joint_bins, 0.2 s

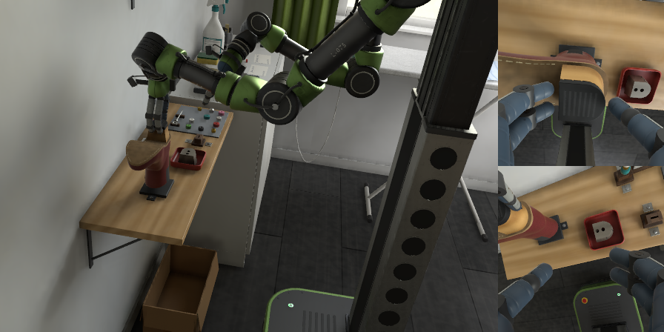R joints -3 -7 122 44 -81 104, 499 -112 1052, 38 11 -92, -17 -97 -18, 60, tips 0 -39 146, 12 37 146, -12 38 147. L joints -14 29 73 39 -91 107, 617 14 1011, -1 0 -100, -3 -100 0, 56, tips 0 37 145, 12 -36 146, -12 -36 146. Torso joints 772. Camera 279 1272 1674, 5 -86 -52, -99 -12 10

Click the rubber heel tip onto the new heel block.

128 128 128 128 128 128 121 128 128 128 128 128 128 128 128 128 128 129 134 128 122 133 115 128 128 128 128 128 128 128 128 128 128
